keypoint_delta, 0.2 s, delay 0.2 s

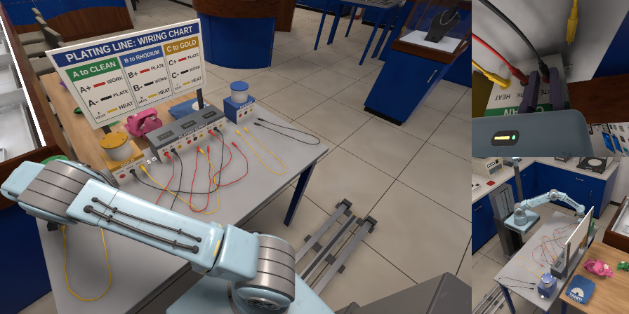R -599 655 379, -17 96 20, -76 0 -65, 17. Base. Camera 715, 0 73 69, 100 0 0

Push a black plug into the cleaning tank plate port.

R501495497508500506496500495 B500500500
